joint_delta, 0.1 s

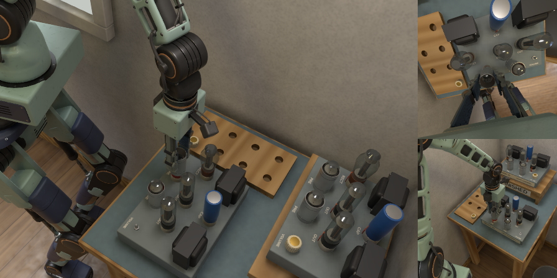R joints -10 25 -28 120 19 39 -13, 429 -102 127, 1 0 -100, -32 -95 0, 35. Torso joints 373. Base. Camera 545 -605 833, -7 63 -78, 97 21 8

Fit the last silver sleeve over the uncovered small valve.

R504507505502506491496465 B500500500
